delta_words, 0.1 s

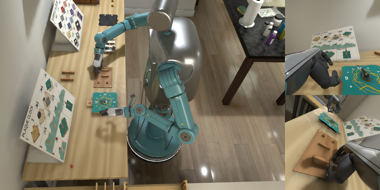R -186 1332 1200, 0 100 -2, -28 -2 -96, 12, tips 17 28 106, 18 66 107, 6 43 74. L -112 1272 839, -60 71 37, 78 41 47, 12, tips 18 -28 107, 18 -66 108, 6 -43 74. Base. Camera 1333, 7 79 61, 100 -8 0

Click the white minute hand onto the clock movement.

R down 1 close 4t500505500i500496500m500500500 L open 1t501499500i500500500m501500500
